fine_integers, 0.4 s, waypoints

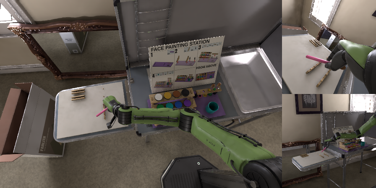R 548 -559 861, 26 -13 -96, 44 -87 24, 0, tips 15 35 125, 16 56 126, 7 45 63, -10 42 56. Base. Camera 376 -247 1691, -3 -41 -91, -99 12 -2
54772,-55908,86105,28458,7053,3319,22,1479,3523,12458,1596,5606,12578,666,4483,6345,-976,4222,5622,0,0,0

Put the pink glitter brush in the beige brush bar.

54943,-53675,90428,25364,11488,531,46,1698,5386,11759,1910,3944,11902,664,4486,6337,-971,4143,5675,-4,0,3
